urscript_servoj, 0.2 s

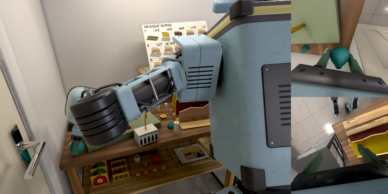R joints 119 37 -70 129 -72 105 -85, 341 -132 278, 0 0 -100, 0 100 0, 110. L joints 119 137 -113 117 -123 72 -95, 98 686 48, -4 34 -94, -99 -11 0, 54. Torso joints 429. Base. Camera -487 414 513, 91 -3 -41, -6 -100 -5
servoj([2.0717, 0.6371, -1.2164, 2.2477, -1.2610, 1.8385, -1.4767]) # right
rq_move(0) # right
servoj([2.0780, 2.3912, -1.9699, 2.0457, -2.1515, 1.2522, -1.6622]) # left
rq_move(130) # left
set_torso([0.429])
set_base([0.000, 0.000, 0.0000])

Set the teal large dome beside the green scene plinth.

servoj([2.0695, 0.6374, -1.2176, 2.2476, -1.2625, 1.8380, -1.4776]) # right
servoj([2.1031, 2.3739, -2.0412, 2.0234, -2.1988, 1.2265, -1.5992]) # left
rq_move(152) # left
set_base([0.000, 0.000, -0.0001])
